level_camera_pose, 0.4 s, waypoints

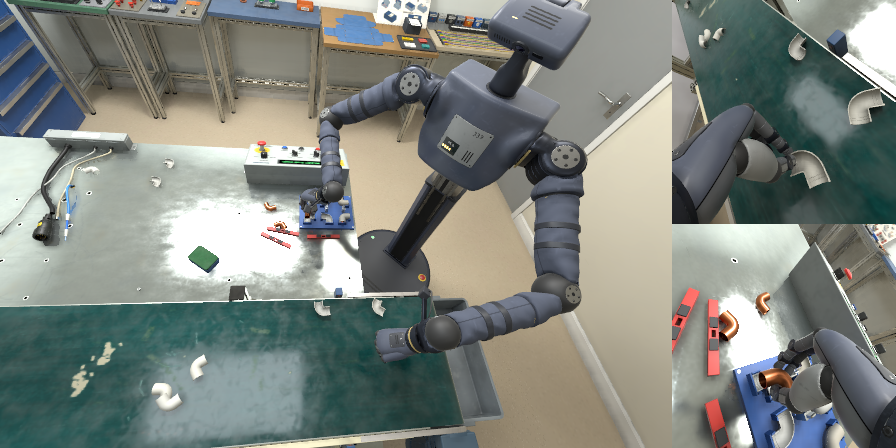R 8 930 676, 5 100 -3, -71 5 70, 17, tips 15 31 124, 24 62 125, 6 63 124, -10 41 61, -21 40 55. L 252 816 152, 22 97 -3, 97 -22 -3, 0, tips 15 -39 124, 17 -51 126, 6 -44 68, -10 -41 61, -22 -40 55. Base. Camera 1011, 11 83 55, 99 -13 0
R502732419505600497429505570017t500500500i500500500m500500500r500500500l500500500 L563704288522597497597478497000t500500500i500500500m500500500r500500500l500500500 B500500500

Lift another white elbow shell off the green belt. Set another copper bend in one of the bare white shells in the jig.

R502735421500600500424500566002t500504499i500498499m500499500r500500501 Lt501494498i500504499m500500501l501501500
